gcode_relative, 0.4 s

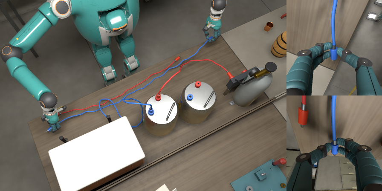R 466 -525 899, 11 -30 -95, 96 27 3, 9, tips 0 -13 145, 12 12 146, -12 14 147. L 385 467 935, 18 -7 -98, -94 -31 -15, 9, tips 0 13 145, 12 -12 146, -12 -14 147. Base. Camera 1000 -267 2164, -35 17 -92, 45 89 0

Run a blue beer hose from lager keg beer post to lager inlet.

T1 G91 G1 X8.3 Y10.9 Z16.5 A-2.9 B3.8 C13.3 S0.0
T2 G91 G1 X23.7 Y-49.4 Z69.6 A-14.5 B-7.2 C5.6 S0.0
